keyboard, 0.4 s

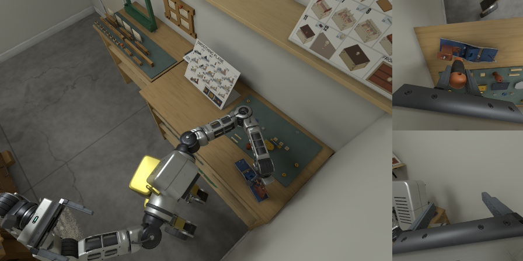R -368 638 31, 92 24 -31, -30 -7 -95, 110. L 247 1132 312, 10 99 4, -40 0 92, 31. Base. Camera 1321, -6 88 46, 100 7 0

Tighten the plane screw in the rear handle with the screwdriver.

L> w1 e42 x31
